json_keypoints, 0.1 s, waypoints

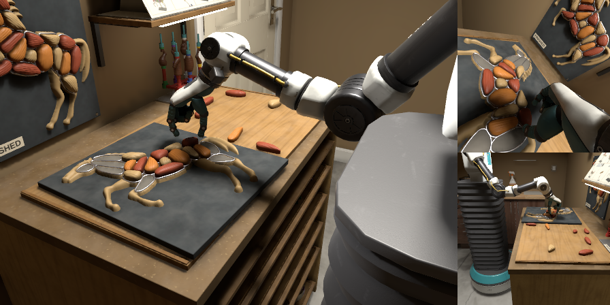R 585 -278 75, 0 -1 -100, 92 39 0, 28, tips 15 17 125, 15 77 125, 7 43 74, -10 40 66, -21 39 60. Base. Camera 87 412 471, 43 -77 -47, -88 -48 -1
{"arm": {"points": [584.7, -277.8, 194.7, 562.8, -288.0, 74.7, 607.1, -269.0, 74.7], "thumb": [15.3, 16.7, 124.6], "index": [15.4, 76.5, 125.4], "middle": [6.6, 43.4, 73.7], "ring": [-9.6, 40.2, 65.8], "little": [-21.2, 39.5, 59.6]}, "base": [0.0, 0.0, 0.000]}

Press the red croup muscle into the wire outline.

{"arm": {"points": [605.1, -270.3, 194.4, 583.2, -278.8, 74.3, 627.5, -260.3, 74.5], "thumb": [15.2, 16.1, 124.6], "index": [15.1, 76.0, 125.6], "middle": [6.6, 44.2, 72.0], "ring": [-9.6, 39.2, 65.3], "little": [-21.7, 39.5, 59.3]}, "base": [0.4, 0.3, -0.001]}
